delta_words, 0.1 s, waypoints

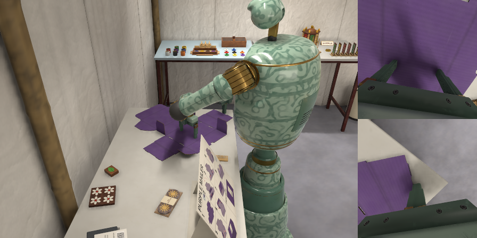R 262 967 1695, 0 100 0, 71 0 70, 0. L 26 967 1462, 0 100 0, 70 0 -72, 101. Base. Camera 982, -2 51 86, 100 3 0

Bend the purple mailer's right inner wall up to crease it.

R left 10 up 38 near 9 tipleft 1 L down 8 near 1 tipaway 0 open 1
